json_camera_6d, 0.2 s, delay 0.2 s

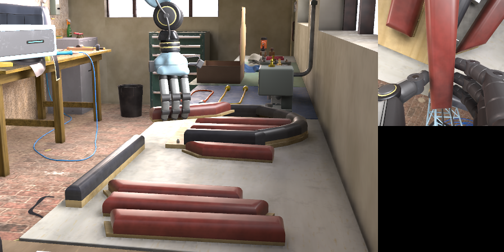R -50 -45 1475, 3 98 17, 22 16 -96, 39, tips 0 -32 174, 30 29 177, 0 31 177, -30 32 177. Camera 394, 0 -98 -22
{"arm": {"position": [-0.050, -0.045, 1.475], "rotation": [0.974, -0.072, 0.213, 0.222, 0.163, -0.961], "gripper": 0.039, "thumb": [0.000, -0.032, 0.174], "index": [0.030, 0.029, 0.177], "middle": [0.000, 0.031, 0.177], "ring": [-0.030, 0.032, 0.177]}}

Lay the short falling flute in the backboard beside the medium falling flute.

{"arm": {"position": [-0.068, -0.044, 1.528], "rotation": [0.996, -0.012, -0.084, -0.081, 0.166, -0.983], "gripper": 0.024, "thumb": [0.000, -0.006, 0.165], "index": [0.030, 0.016, 0.174], "middle": [0.000, 0.016, 0.173], "ring": [-0.030, 0.014, 0.172]}}
